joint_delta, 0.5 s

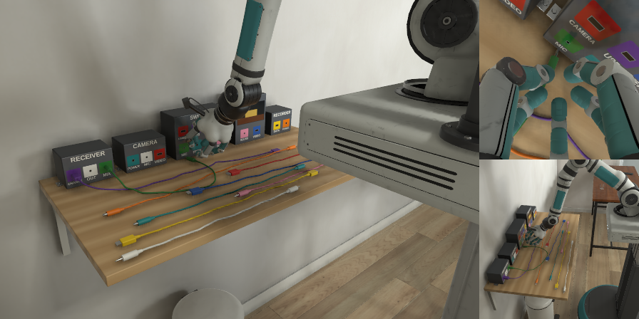R joints -4 48 116 -2 -26 109, 669 50 975, 68 6 -73, -14 -97 -21, 26, tips 0 -21 147, 21 -7 147, 12 17 146, -12 17 146, -20 -7 146. Torso joints 862. Base. Camera -161 588 1336, 71 -59 -38, -63 -77 1

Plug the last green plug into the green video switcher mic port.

R543519535363384530500t500500500i500500500m500500500r501499500l500500500 B500500500
